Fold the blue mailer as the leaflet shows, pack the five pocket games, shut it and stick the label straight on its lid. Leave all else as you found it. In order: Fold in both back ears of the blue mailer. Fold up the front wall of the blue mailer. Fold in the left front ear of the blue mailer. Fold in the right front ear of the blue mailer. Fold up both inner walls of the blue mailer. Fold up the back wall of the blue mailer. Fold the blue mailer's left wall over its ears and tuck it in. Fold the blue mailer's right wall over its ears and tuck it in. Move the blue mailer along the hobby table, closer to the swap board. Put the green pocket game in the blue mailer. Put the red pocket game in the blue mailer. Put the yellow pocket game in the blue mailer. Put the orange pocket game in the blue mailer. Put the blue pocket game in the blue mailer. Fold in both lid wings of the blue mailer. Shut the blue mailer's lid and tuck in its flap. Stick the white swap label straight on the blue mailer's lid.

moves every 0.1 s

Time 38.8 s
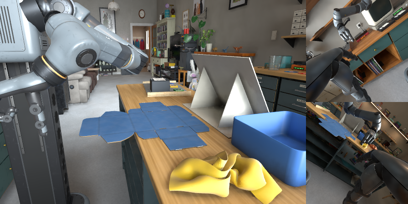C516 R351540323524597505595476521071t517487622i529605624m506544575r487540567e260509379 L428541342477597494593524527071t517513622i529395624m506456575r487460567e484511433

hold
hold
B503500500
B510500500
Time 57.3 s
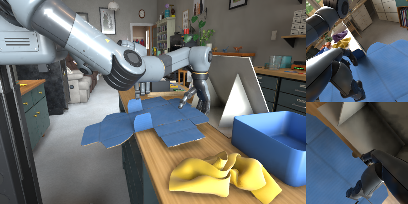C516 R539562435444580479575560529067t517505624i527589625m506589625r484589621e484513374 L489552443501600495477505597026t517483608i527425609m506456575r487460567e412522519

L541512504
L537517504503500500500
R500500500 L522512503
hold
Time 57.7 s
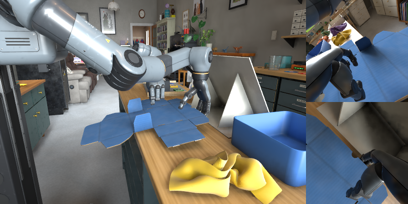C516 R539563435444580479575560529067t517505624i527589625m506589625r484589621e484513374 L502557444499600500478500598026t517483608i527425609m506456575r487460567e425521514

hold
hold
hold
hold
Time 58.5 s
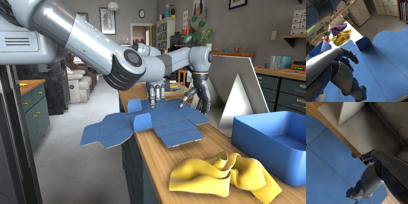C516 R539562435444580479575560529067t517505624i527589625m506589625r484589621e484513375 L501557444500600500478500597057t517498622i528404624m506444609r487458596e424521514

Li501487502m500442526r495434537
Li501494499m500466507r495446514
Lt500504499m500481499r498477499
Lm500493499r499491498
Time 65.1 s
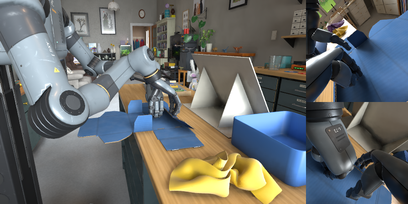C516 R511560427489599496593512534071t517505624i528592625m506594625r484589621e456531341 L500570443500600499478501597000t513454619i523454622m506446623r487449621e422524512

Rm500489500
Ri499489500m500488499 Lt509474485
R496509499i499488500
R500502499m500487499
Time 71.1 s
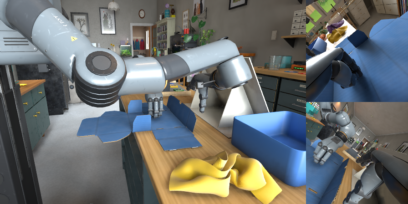C516 R543545422489586549481449584096t517487622i529604624m506607625r482607621e478514341 L500570443500600499478501597000t513454619i523455622m506446623r487449621e421524512

R501526500
R501522501
R501518501
R495511499
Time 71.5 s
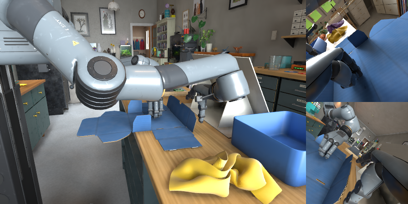C516 R542555422489586549481449584096t517487622i529604624m506607625r482607621e477516343 L500570443500600499478501597000t513454619i523455622m506446623r487449621e421524512

R489506496
R486502495499502500500e485505482
R485501496500504500500e484505480
R483501497
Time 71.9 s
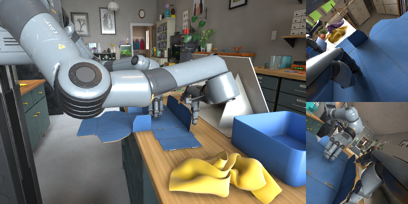C516 R536556420491586549484450585096t516487622i529604624m506607625r482607621e472518337 L500570443500600499478501597000t513454619i523455622m506446623r487449621e421524512

R481502497500501501500t501500500
R482502501500504500500
R483501505500508500500
R485501509500512501500t502500500
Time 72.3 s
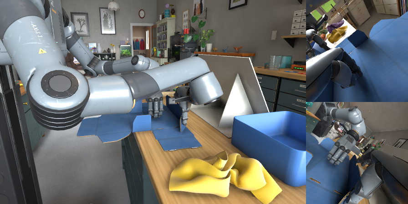C516 R528556421495587550491450586096t516487621i529604624m506607625r482607621e463521330 L500570443500600499478501597000t513454619i523455622m506446623r487449621e421524512

R488501513500515501500
R492501516500517501500
R496501517500518500500
R500502517500519500500t502502501
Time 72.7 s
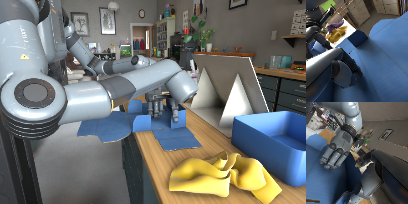C516 R525556427508587549513450586096t517486621i529604624m506607625r482607621e454523326 L500570443500600499478501597000t513454619i523455622m506446623r487449621e422524512

R504501517500519500500
R506501515500518500500
R507501513499518501500
R507502510498515501500t501502500
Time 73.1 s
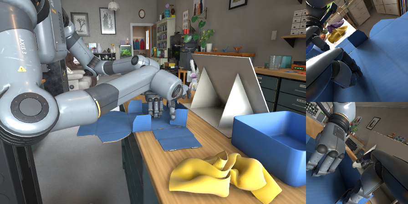C516 R527556432519587545536451580096t518487622i529604624m506607625r482607621e447529329 L500570443500600499478501597000t513454619i523455622m506446623r487449621e421524512

R507502507497512501500
R507503505496510501500t501502500
R507503504496510502500t501502500
R508505505494511504500t501503501
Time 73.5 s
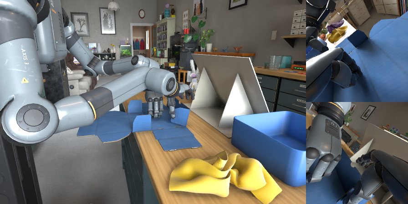C516 R529557433523590537549457576096t518489622i529604624m506607625r482607621e442535338 L500570443500600499478501597000t513454619i523455622m506446623r487449621e421524512

R510506506491513506500
R510506506490513507500t500504501
R510506504489512508500
R510507502489512510500t500502500
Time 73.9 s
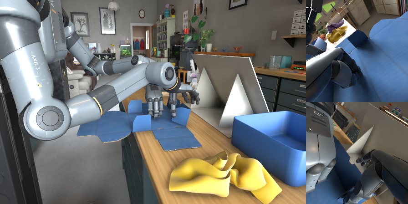C516 R532559434517597519567474570096t518492622i529604624m506607625r482607621e442538350 L500570443500600499478501597000t513453619i523455622m506446623r487449621e421524512

R509506501490512509500
R506505501494508506500
R503503502498503502500t500501501
R502501501
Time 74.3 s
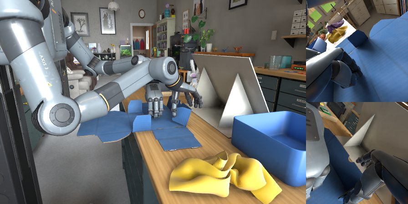C516 R534560433512599511575484564096t518491622i529604624m506607625r482607621e445539357 L500570443500600499478501597000t513453619i523455622m506446623r487449621e421524512

hold
Rt499501500
hold
hold
hold
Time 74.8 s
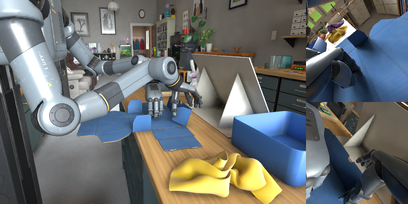C516 R534560433512599511575484564096t517491622i529604624m506607625r482607621e445539357 L500570443500600499478501597000t513453619i523455622m506446623r487449621e421524512

hold
hold
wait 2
R503503499498506503500t500504502i500499501m500499500r500499500
R503504496496512505500t500505502i499494501m500493500r501494500e503500507
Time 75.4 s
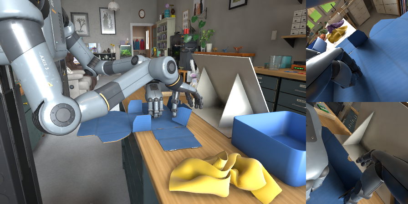C516 R534560433510599508579487560096t517492623i529603624m506606625r482606621e445539358 L500570443500600499478501597000t513453619i523455622m506446623r487449621e421524512

R500503496496514506500t500504501i499488501m500488500r501489500e505499502
R497504496496513506500t500501500i499488500m500489500r501489500e503499502
R496503497497511505500t500498500i499490500m500488500r501489500e504499501
R496502498497510504500i499490500m500488500r501489500e506498497
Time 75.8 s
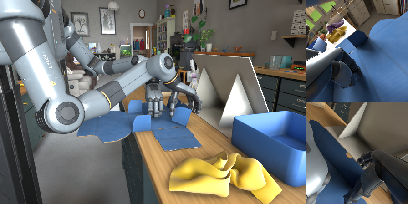C516 R532561430503600502590496544081t516493624i527589625m506592625r483592621e447538359 L500570443500600499478501597000t513453619i523455622m506446623r487449621e421524512

R497501498498509503500i499489500m500488500r501489500e504499498
R497502498499507503500t501500500i499490500m500488500r501489500
R497502499499504502500t500499500i499489500m500488500r501488500
R497501500499503501500i499488500m500488500r501488500
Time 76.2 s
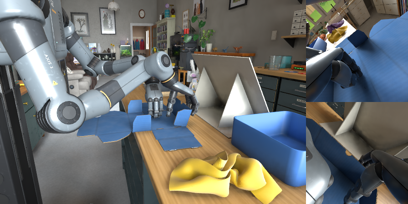C516 R530561429500600500593500536067t517493624i526576625m506576625r485577621e448538359 L500570443500600499478501597000t513453619i523455622m506446623r487449621e421524512

R498501500i499490500m500487500r501488500
R499502501500500500500i500502500m500487500r501487500
R500502501t500505501i500496499m500500499r501493500
Rt500519503i499490497m500500498
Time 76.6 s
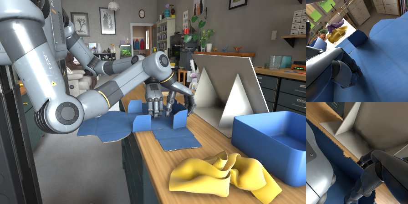C516 R529561429501600500594499535058t517495624i526571625m506567625r486565621e447539359 L500570443500600499478501597000t513453619i523455622m506446623r487449621e421524512

Rt501535502i498480494m500497496
Rt502545496i498476492m500490496r500499499
Rt502535494
Rt502527489i498477493m500487498r500497500
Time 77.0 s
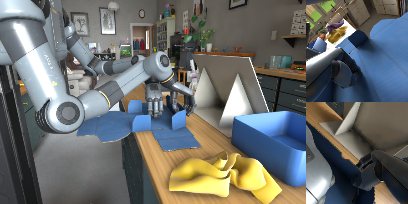C516 R530562429501600500594499535002t518540622i525559622m506559620r486564621e447538359 L500570443500600499478501598000t513453619i523455622m506446622r487449621e421524512

Rt502520487i497467490m500479497r501492500
Rt502512492m500482498r501487500
Rt502512493i498472489m500485498r501486500
Rt501508496i498481491m500492498
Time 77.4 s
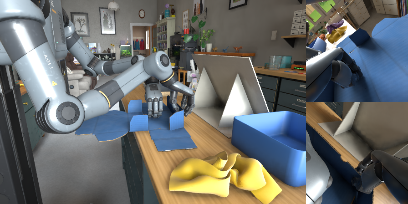C516 R530561429501600500594499535000t518535621i524550625m506547624r487550621e447538359 L500570443500600499478501598000t513454619i523456622m506446622r487449621e421524512

Rt500503498i499486494m500496499
Rt500501499i499491496m500498499r500499500
R498500502t500501500i500498499m500499500r500502500 Li499515491
R498495502t500501500i500501500m500501500r500503500
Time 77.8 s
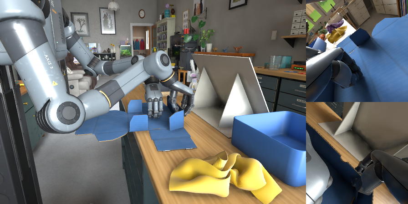C516 R530561429501600500594499535000t518534621i524552625m506549625r487548621e447538359 L500570443500600499478501598000t513453619i523456621m506447622r487449621e421524512

R499486502t500500501i500501500m500501499r500504500
R501478502t500499500i500500499m500501498r500504500
R502473501t500497500i500500499m500501499r500504500
R502474500501499500500t500493501i501509500m500508500r499508500
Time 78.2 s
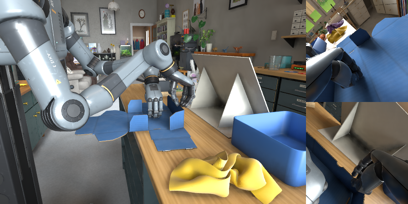C516 R530550429501600501594499535003t518532621i524554625m506551624r487553621e450538360 L500570443500600499478501598000t513453619i523456621m506446622r487449621e421524512

R502484497503493498500t499486502i502519500m500518501r499514500
R501494494505487495500t499481502i502519500m500521501r499516500
R501498493506485494500t499479501i502519499m500521500r498517500
R501498493507485494500t500480501i502517500m500518501r498519500
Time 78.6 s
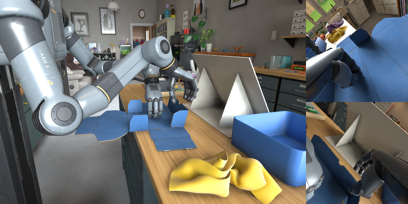C516 R529547427507599509585489552048t517511623i526577625m506575624r485572621e448538354 L500570443500600499478501598000t513453619i523456621m506446622r487449621e421524512

R501498493507485494500t500480500i502518500m500520500r498522500
R501499492507485495500t500484500i502517500m500519500r498521500
R502499492507485495500
R502498493507484494500t500497500
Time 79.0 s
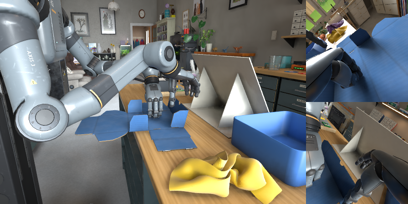C516 R529545424513597522569476568087t517492623i528596625m506596625r483596621e445536344 L500570443500600499478501598000t513453619i523456621m506446622r487449621e421524512

R501499493507484494500t500502500
R501499493507485494500t500504500
R501499492507485495500t500504500
R502499493507485495500
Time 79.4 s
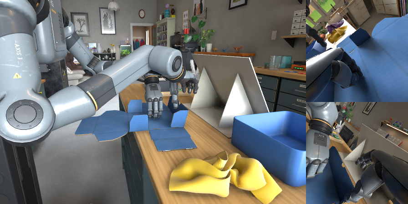C516 R529544421515593535548462579083t517497624i528596625m506597625r483596621e444532333 L500570443500600499478501598000t513453619i523456621m506446622r487449621e421524512

R502499493507485495500
R502499493507485494500
R502499493507485494500
R502502494506486495500
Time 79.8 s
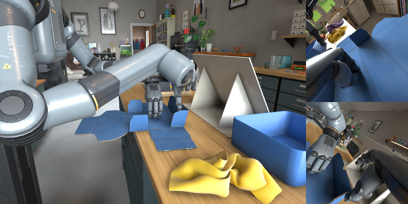C516 R529543418514587548525450583083t517497624i528596625m506597625r483596621e446527326 L500570443500600499478501598000t513453619i523456621m506446622r487449621e421524512

R502515497504492498500
R502528500
R502530501
R501524503
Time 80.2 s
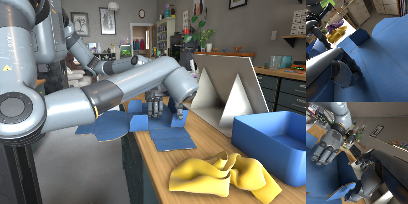C516 R529553417513585550521448583083t517497624i528596625m506597625r483596621e445528327 L500570443500600499478501598000t513453619i523456621m506446622r487449621e421524512

R498515508
R497508513499501500500
R497504514499506500500
R498502513500512500500
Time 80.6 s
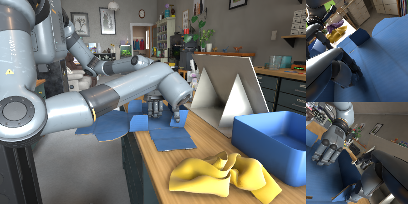C516 R527556422516586549526449582083t517497624i528596625m506597625r483596621e444530329 L500570443500600499478501598000t513453619i523456621m506446622r487449621e421524512

R500501512500516500500
R503501512500518500500
R505501511499518501500
R506501510498518501500
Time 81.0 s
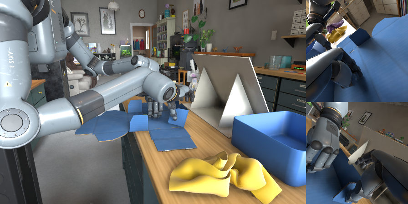C516 R528556426526586544544449574083t516497624i528596625m506597625r483596621e434536337 L500570443500600499478501598000t513453619i523456621m506446622r487449621e421524512

R508501508497519502500
R509502507497518503500e480511543
R507503505496514503500e491506528
R506503504495510504500t501501500e500502513
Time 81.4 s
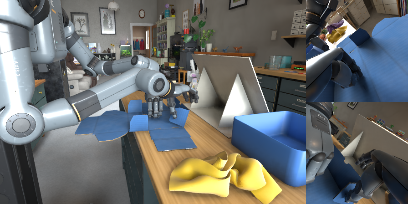C516 R531556428532589531564455562084t516496624i528596625m506597625r483596621e426541353 L500570443500600499478501598000t513453619i523456621m506446622r487449621e421524512

R506503502496509504500e505501507
R506504503496508504500e507500505
R506504503495508506500e511500504
R506504502495507507500e514499502
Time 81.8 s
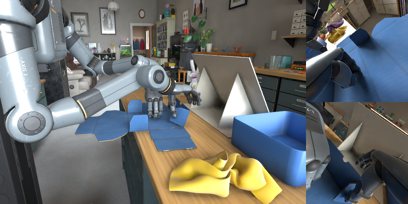C516 R532557428528594522575465556083t517497623i528596625m506597625r483596621e430541355 L500570443500600499478501598000t513453619i523456621m506446622r487449621e421524512

R506504501495507507500t501501500e516499499
R506504502495507506500e518498498
R506505502496506506500e518497498
R506505501496505507500e515498503
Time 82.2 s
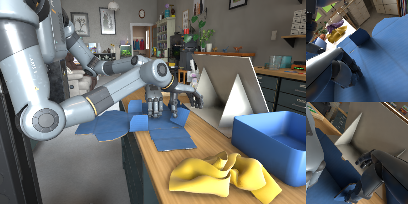C516 R534559428521597513583475550083t517497623i528596625m506597625r483596621e437540354 L500570443500600499478501598000t513453619i523456621m506446622r487449621e421524512

R505504501496505507500t501501501e512498508
R505504501496505507500e513498505
Re510498500
R502502500499501501500
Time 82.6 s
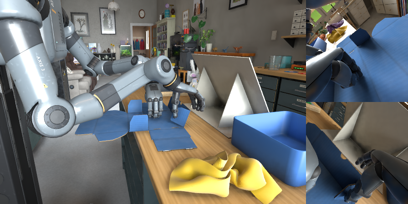C516 R535560428514599508587484546083t517497624i528596625m506597625r483596621e442539356 L500570443500600499478501598000t513453619i523456621m506446622r487449621e421524512

Rt500501500
hold
hold
R500502502499502502500t500499500i500496500m500496500r500497500
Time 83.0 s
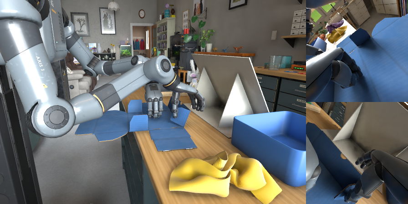C516 R535560427514599507587484546083t517497624i528596625m506597625r483596621e442539356 L500570443500600499478501598000t513453619i523456621m506446622r487449621e421524512

R498503502498504504500i499490500m500490500r501491500
R497503502498506504500t500499500i499488500m500488500r501489500e503500505
R498503501498507504500i499488500m500488500r501489500
R499503500498507505500i499488500m500488500r501488500e506498501
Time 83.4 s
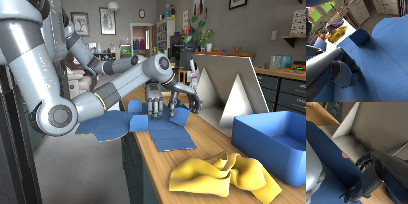C516 R533560427508600504592491538071t517495624i527582625m506583625r484584621e443539358 L500570443500600499478501598000t513453619i523456621m506446622r487449621e421524512

R498503501498507505500i499488500m500488500r501488500e508497499
R498503501498507505500i499488500m500488500r501488500
R498502501499506505500i499488500m500488500r501488500e507499501
R498502500499505504500i499488500m500488500r501488500e507498497
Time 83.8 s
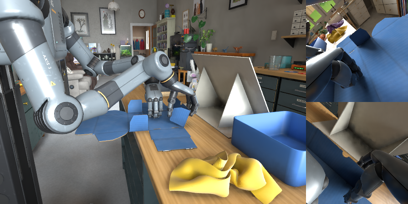C516 R531561427502600501596498529056t517495624i525568625m506568625r485569621e446539359 L500570443500600499478501598000t513453619i523456621m506446622r487449621e421524512

R498503500499505502500t500505501i500499500m500501500r500495500e505498497
R498502500499504501500t501522502i500494497m500500498
R498502500499502501500t502539499i499487494m500497497
R499501500500501501500t502543496i498480492m500492496
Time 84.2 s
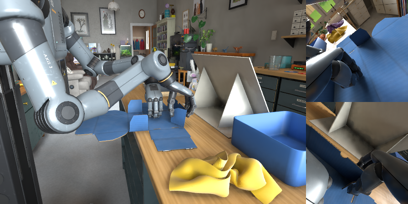C516 R529561427500600500597500524025t517521625i525561622m506564623r486565621e447538358 L500570443500600499478501598000t513453619i523456621m506446622r487449621e421524512

Rt501527496i499482493
R501501501t502527487i497470490m500479496r500494500
Rm500480497r501489500
Rt502523488i498472490m500482498r501484500
